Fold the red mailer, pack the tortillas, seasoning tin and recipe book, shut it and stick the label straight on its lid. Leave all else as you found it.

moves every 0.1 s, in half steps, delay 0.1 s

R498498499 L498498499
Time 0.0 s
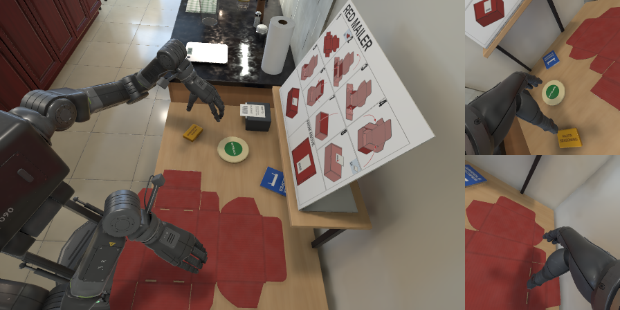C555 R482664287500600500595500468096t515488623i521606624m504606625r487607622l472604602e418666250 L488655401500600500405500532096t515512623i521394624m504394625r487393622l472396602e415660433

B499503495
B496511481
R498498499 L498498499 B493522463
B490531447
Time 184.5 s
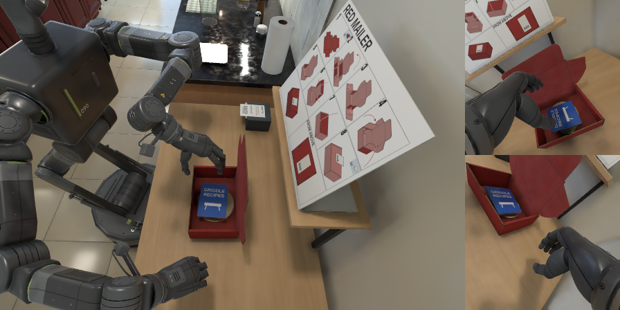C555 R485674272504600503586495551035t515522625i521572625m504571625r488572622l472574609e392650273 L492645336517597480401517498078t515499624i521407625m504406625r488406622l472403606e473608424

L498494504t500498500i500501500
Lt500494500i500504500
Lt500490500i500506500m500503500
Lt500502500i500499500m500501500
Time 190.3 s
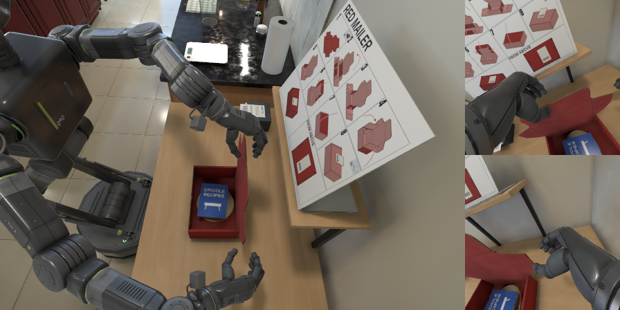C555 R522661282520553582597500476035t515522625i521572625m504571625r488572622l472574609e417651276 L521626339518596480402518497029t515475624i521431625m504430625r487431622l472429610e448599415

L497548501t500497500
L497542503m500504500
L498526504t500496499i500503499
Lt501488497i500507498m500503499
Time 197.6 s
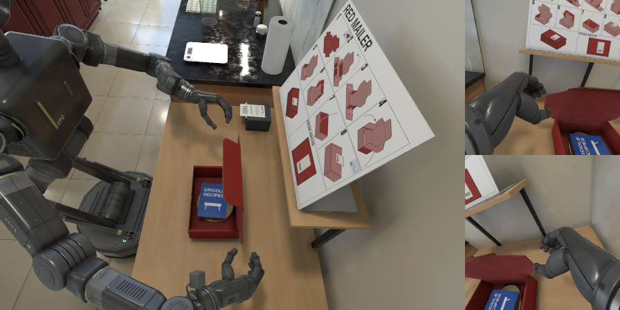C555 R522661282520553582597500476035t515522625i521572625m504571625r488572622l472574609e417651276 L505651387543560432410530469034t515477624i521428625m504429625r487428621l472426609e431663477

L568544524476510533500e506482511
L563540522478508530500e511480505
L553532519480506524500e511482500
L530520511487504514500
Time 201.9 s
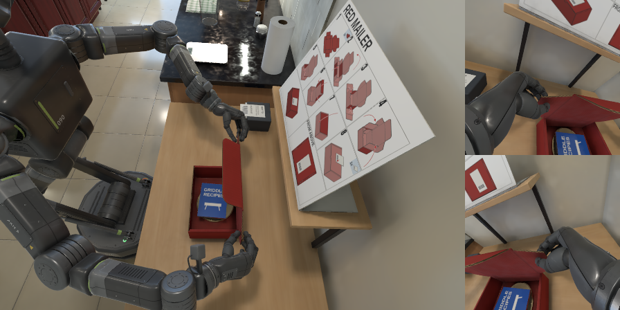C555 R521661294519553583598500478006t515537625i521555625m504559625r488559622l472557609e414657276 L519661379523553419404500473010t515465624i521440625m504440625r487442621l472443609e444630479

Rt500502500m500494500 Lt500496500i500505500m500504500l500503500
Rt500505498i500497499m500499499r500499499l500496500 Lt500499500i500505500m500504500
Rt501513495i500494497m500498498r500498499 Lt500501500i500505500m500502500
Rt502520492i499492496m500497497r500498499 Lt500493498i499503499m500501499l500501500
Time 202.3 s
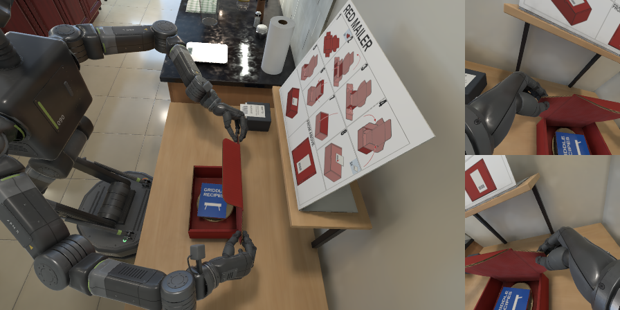C555 R521661294519553583598500478001t515538625i521553626m504555626r488559622l472553609e414657276 L519661379523553419404500473002t515462625i521446626m504444625r487441621l472447609e444630479

Rt502521492i499490496m500495498 Lt501485495i499505497m500502498r500501500
Rm500494498r500498499 Lt502480492i499507496m500503498r501502499
Rt502519493i499489496 Lm500505498
Rt502518493m501494497 Lt502484494i499510496m500506498
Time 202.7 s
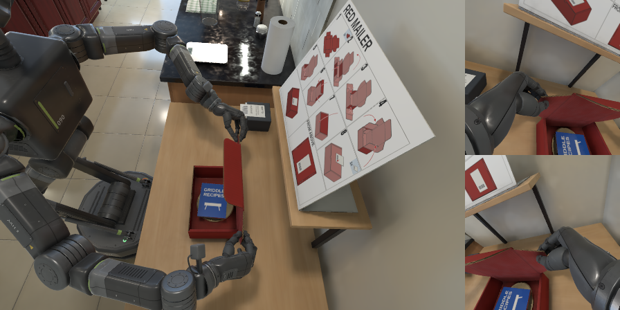C555 R521661295519553583598500478000t515541624i521553626m504556626r488559621l472550609e414657276 L519661379523553418404500473000t515459624i521446625m504444625r487441621l472448609e444630479

R497498501500502500500 L497498503500498500500r500501500
R490498502500510500500 L491500500500490500500
R483498503500520500500 L483500499500480500500i500510496m501506497
R475500506498532499500e441526471 L474502495500470500500
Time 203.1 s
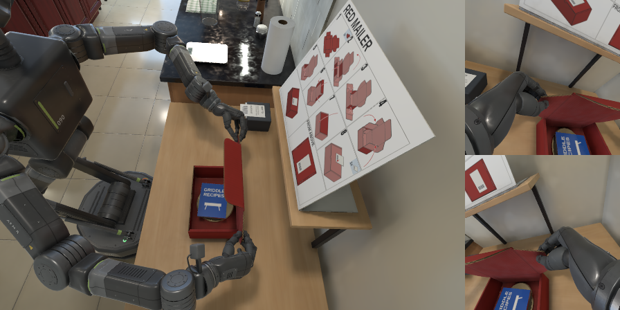C555 R521661295520553583597500477000t515541624i521553626m504556625r488558621l472550609e413658276 L519661379524553419404500472000t515459624i520447625m504444625r488442621l472448609e444631479

R471502511500538500500e435526469 L469502490500460500500
R469502515500542500500e437524474 L466502487500456500500
R469502519502542501500e449528486 L466502483498456499500
R471502524500542500500e462530501 L470502480498458499500
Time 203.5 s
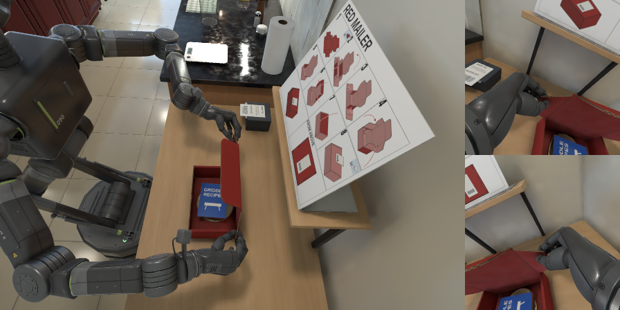C555 R517661295540553575588499453000t515541624i521553626m504556626r487559621l472550609e401663270 L515661378544554428414500448000t515459624i521447625m504444625r488441622l472448609e445636474

R472502529500542500500e473538516 L470502473498458499500
R474502534502542501500 L471500467500458500500e514546405
R473502540502542501500 L471502458500458500500e506564391
R471506550502538501500i499487494 L469506451498460499500
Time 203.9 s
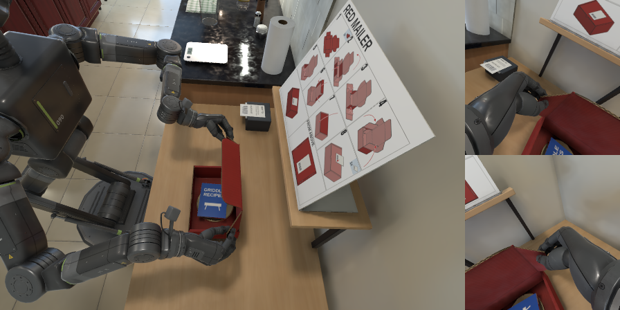C555 R512661298560553560571499430000t515542624i521554626m504556625r488558621l472550609e395670272 L510661375563553443433501426000t515458624i521446625m504444625r488442621l472448609e449641460

R467510558501534498500 L465510442498466499500
R459522556501522494500 L457522443498478495500
R449538549500512489500i499487495m500497499 L450538451500490491500e478554433
R444556532501502487500 L443556470501498487500i499511496m500502500r500501500e464580464
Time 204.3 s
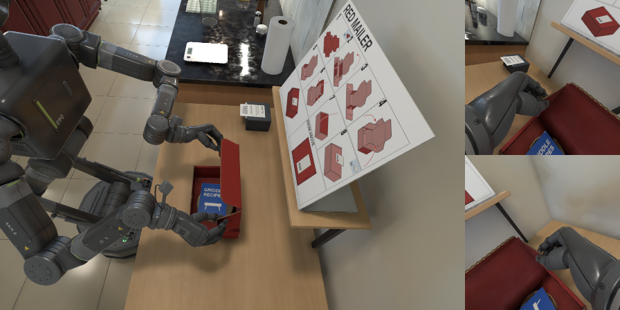C555 R507662305572551546555498416000t517542624i521556626m505554624r488557621l472550609e393680282 L505662368574552458450501413000t517459624i521445626m504446624r488442621l472448609e449649440

R443568518501498487500 L443566485499502487500e452592485
R455568506501496492500t499516494i499483494 L451564496499504487500e453580501
R469556501501496494500 L467554500500504491500t498486494m500504498r500501500e457564507
R486538502 L482536501500504496500
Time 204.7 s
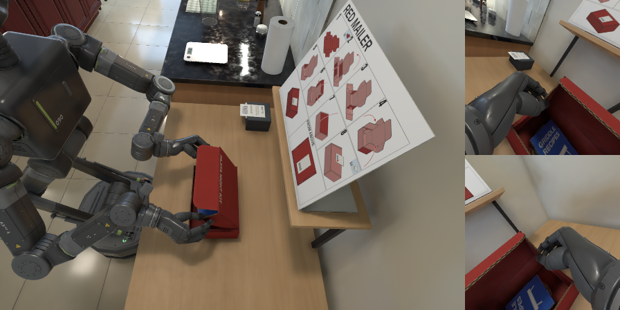C555 R495672308579543543550493414000t516543624i521560627m504556626r488557621l472550609e378688285 L494672364581544461454506411001t517459624i521441627m504445625r488443621l472448609e441664436

R498520505500496500500
hold
hold
R502506505 Lt500489496i499511496m500504498r500501500e496508500
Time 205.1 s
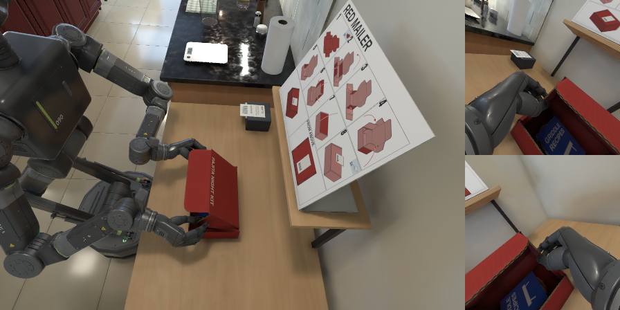C555 R492676308580541543551491414001t514542624i522560627m504556626r488557621l472550609e372689286 L491676364582541461454508411001t516459624i521441627m504445625r488444621l472448609e438669437

R503506503 Lt500496499i500504499m500501499r500501500
Rt503515494i498481493 L501502498t500501500i500499500m500499500r500499500l500499500e488514501
L500500500501504503500e488516503
L499502502t500501500i500499500m500498501r500498500l500498500e486518502
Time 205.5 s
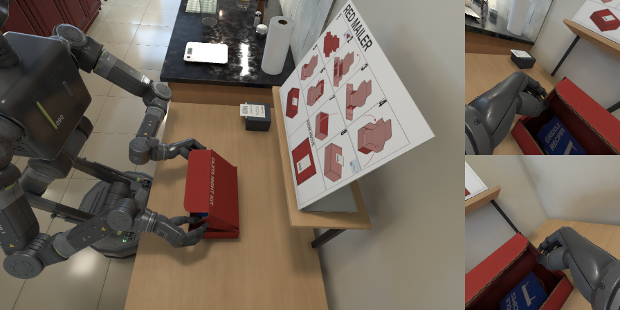C555 R492676307580541544551491414001t515542624i522560627m504556626r488557621l472550609e372689285 L491677364582541461454507411003t516460624i522440627m504444625r488445621l473448609e437670437

L497504503t500499500i500501500m500499500l500499500e486518502
L481514503t500503500i500498500m500497500r500496500l500497500e475528502
L465524504500502500500i499499499r500497500l500496500e463538503
L465514510505506502500t499509500i499494498m500493500r500492500l499489500e465538510
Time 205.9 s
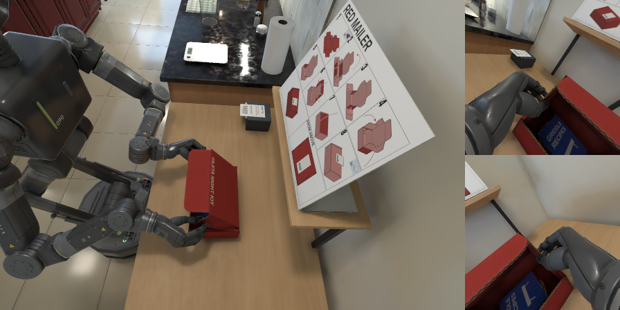C555 R493676308580541544551492414001t515542624i521559627m504556626r488557621l472550609e372689285 L491677365581543460453507412005t516460624i522438627m504443626r488443621l473446609e433674437

Ri499480492 L475492522513510506500t499503500i499500498m500499500r500498500l500494500e477524522
L491464535522516510500t499507501i500496499m500495500r500494500l499491500
R500504504 L499444546528520511500i500501500m500498500l500495500
L506432551532522512500t500510500i500495500m500492500r500491500l500491500
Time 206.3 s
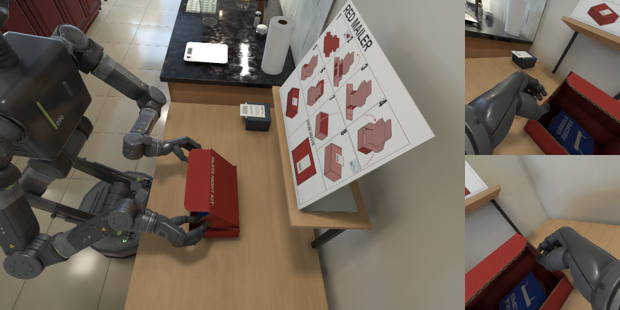C555 R493677308580541544551492415001t516541624i524558627m504555625r488557621l472550609e372689285 L485678368577549458447512416016t515467624i521435625m504438625r488437621l472437609e429679441

Rm500498499 L507430547534522513500t500503500i500501500m500498500r500498501l501498500e540450549
L507430538533522515500t500506500i500495500m500494500r500495500l500494500e543444537
L508432526532522512500t500501500i500499500m500498500r500500501l500498500e540442523
L510434502532522512500t500506500i500493500m500493500r500495500l500493500e540442498
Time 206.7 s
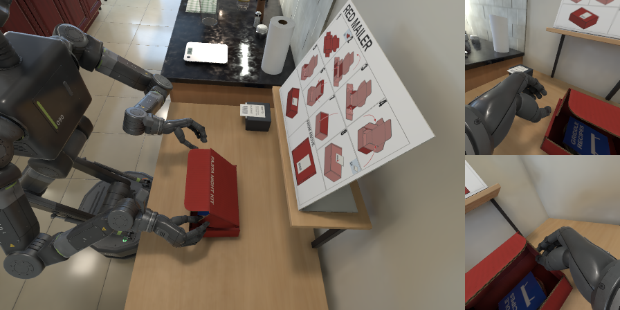C555 R493677308580541544551492415000t517541624i524558627m504554625r488557621l472550609e372689285 L485667376567562460435523427026t515474624i521433625m504433625r488430622l473431609e436670451

L512434483532522512500e543438478
L512436464533522515500e543436458
L513440451533522515500m500499500e539434447
L516450441533522515500e532434440
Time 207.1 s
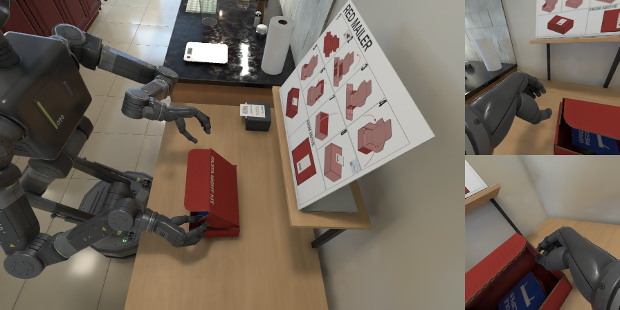C555 R493677308580541544551492415000t517541624i524558627m504554625r488557621l472550609e372689285 L487653375553578467421531446038t515479625i521426625m504426625r488426622l473424609e444658448

L515464437532522512500e525440441
L515478432532522512500e519448438
L517490429532524512500e514452436
L519500425531524514500e506456433
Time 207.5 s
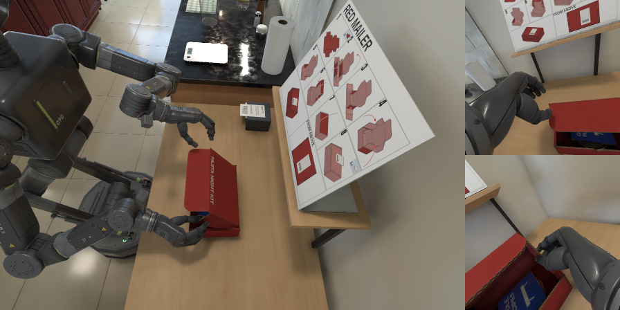C555 R493677308580541544551492415000t517541624i524558627m504554625r488557621l472550609e372689285 L490646363541589478412533466039t515480625i521426625m504426625r488426622l473424609e450646436

L519504423532524512500e504444434
L518508422532522512500e503428435
L514512425528520511500e500420441
L502534446520514509500e498444462
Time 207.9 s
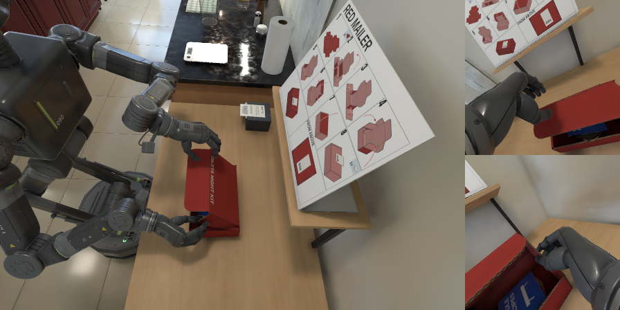C555 R493677308580541544551492415000t517541624i524558627m504554625r488557621l472550609e372689285 L493647348530595494405529488039t515480625i521426625m504426625r488426622l473424609e451635423

L493556473511508505500e499468487
Rt499516494i495480492m500499500 L499570493504504502500e503486503
L514564502e503488508
L525550503t501502500e501496503
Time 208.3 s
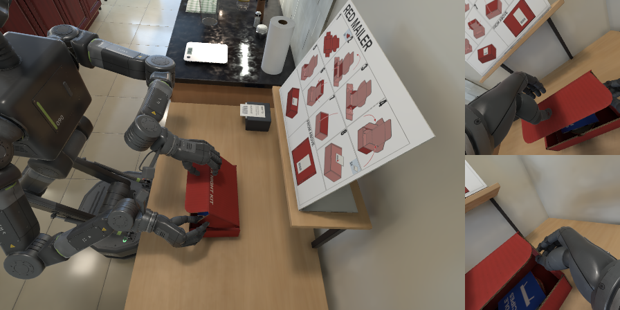C555 R493677308580542544551492415000t516541624i523558627m504554625r488557621l472550609e372689285 L493657340526597502403526497038t514479624i521426625m504426625r488426622l473424609e451626418

L527534503
L518522504
hold
hold
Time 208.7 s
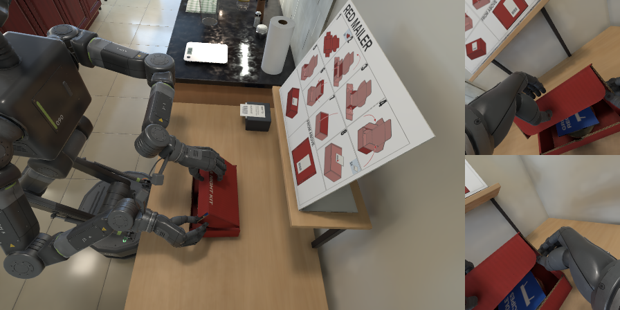C555 R493677308580541544551492415000t515541624i519557626m504555625r488557621l472550609e372689285 L497663340525597501403525498042t514482624i521426625m504426625r488426622l473424609e451626418

Lt501497500
Lt501496500
hold
Lt501495500
R501500503 Lt501495500
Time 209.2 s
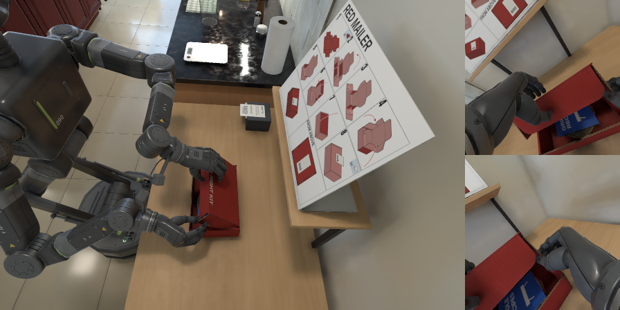C555 R493677308580541544551492415000t515540624i519557626m504555625r488557621l472550609e372689285 L498664340525597501403525498042t515483624i521426625m504426625r488426622l473424609e451626419

Lt501495500
Lt501495500
Lt501495500
Lt501494500
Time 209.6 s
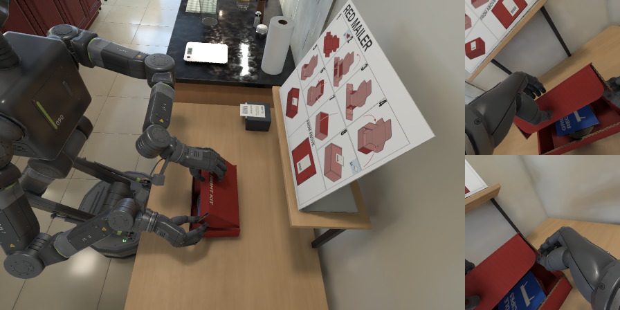C555 R493677308580541544551492415000t515541624i519557626m504555625r488557621l472550609e372689285 L498664340525597501403525498041t515482624i521426625m504426625r488426622l473424609e451626419

hold
hold
hold
hold
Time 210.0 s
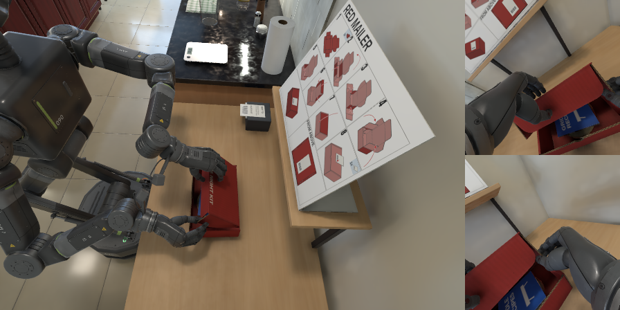C555 R493677308580541544551492415000t515541624i519557626m504555625r488557621l472550609e372689285 L498664340525597501403525498040t515480625i521426625m504426625r488426622l473424609e451626419

R503502503t501510497i501489496m500499500 Lt501495499
Rt500502500i500498500m500499500
R503502503501496503500t500499500i500501500m500501500r500501500l500501500
R503500503i499500500
R504500502500496500500i499500499
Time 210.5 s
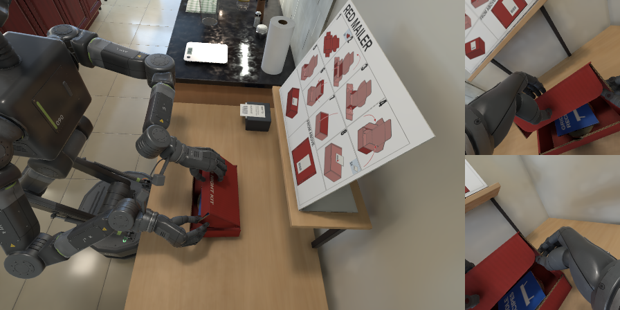C555 R493677308579542545552492415003t516539625i519559627m504555626r488557620l472550609e372689285 L498664340525597501403525498038t515479624i521426625m504426625r488426622l473424609e451626419

R501500503t499501500i500498500 Lt501497500
R486512502500498500500t499497500i499503499m500504500r500504500l500504500 Lt501498500
R471522502i500501499m500503500r500503500l500505500
R464528501t500492499i501506498m500507500r500509501l499512500 Lt502498500
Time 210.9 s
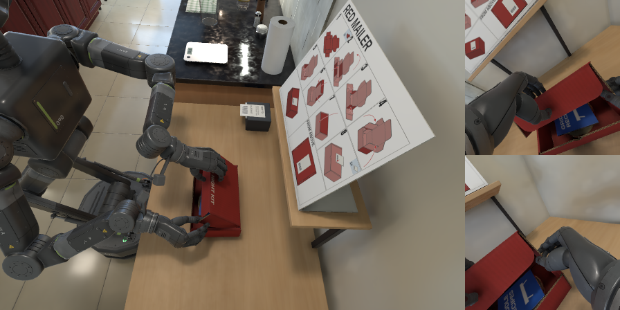C555 R493678308578542546553493416005t515539625i519560627m504556625r488558621l472552609e372689284 L498664340525597501403525498038t515479624i521426625m504426625r488426622l473424609e451626419

R469522495t500490500i501509498m500509500r500510501l500513500e460496491 L501500503499500497500t502499500
R480500462i502507499m500507500r500508501 L494506504500498491500
R489480423t500495500i501502500r500502500l501507500 L485516504499498482500
R499464394i501499501r500498500 L476528505501496470500t501499500
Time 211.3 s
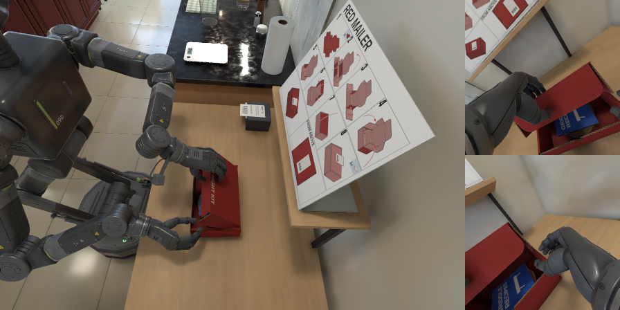C555 R487683306578542546554493416023t515529625i520568625m504566625r488569622l472565609e364688282 L497664341527596501404527497039t516479624i521426625m504426625r488426622l473424609e451627419

R506460389 L470538504501496463500i500501500e494540495
R518456392 L467544505501498459500e489556491
R526458409 L470546504501498459500t500499500e483568488
R522470442 L472550503501500459500t499500500i500502500e479572484
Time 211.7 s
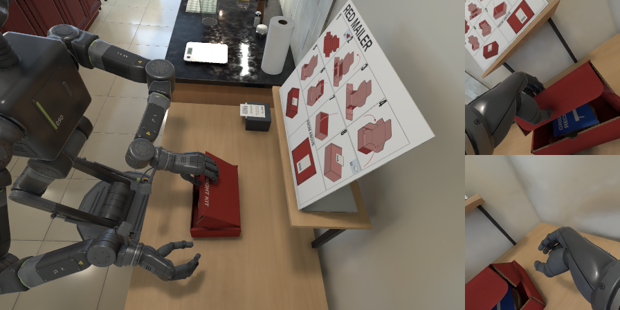C555 R488676284578542547554493416024t515527624i521567626m504566625r488567622l472569609e362675268 L493670341548588502412548496040t516479624i521425625m504425626r488426622l473424609e450633418

L475550502500500461500m500502499e476570485
L479542504500500471500e479558488
L483532503e481546494
L490516502500498511500e488534503
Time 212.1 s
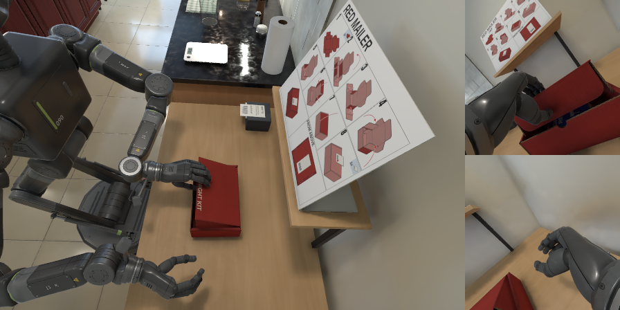C555 R491672277578542547554493416024t515527624i521567626m504566625r488567622l472569609e364669263 L489678340566575503425566497040t516480624i521426626m504425625r488426622l473424609e446646416

L492504503498498528500t499498500e490528507
R499498502 L494498504498500539500i500503500m500503500
L495496502497500540500m500501500r500502500l500501500
L497498503499500541500t500492499i500505499m500502500r500505500l500505500e505488502
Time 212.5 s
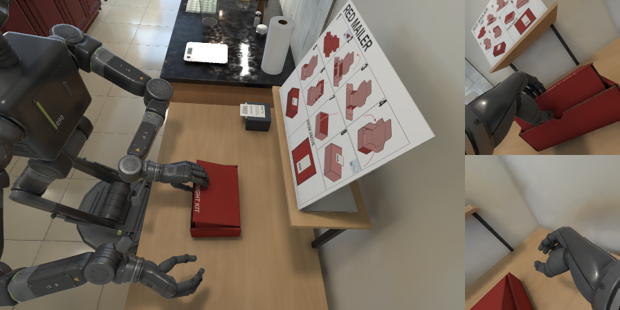C555 R491672277578542546554493416024t515527624i521567626m504566625r488567622l472569609e364669263 L486681340557582503418557496043t515482625i521424626m504424625r488425622l473424609e445651418

L495500502499500541500t500493499i500505499
L497498503499500541500t500501500i500501500r500498500l500499500e511474500
L495500502497500540500i500499500e512468499
L496506500497500540500m500503500e512464499
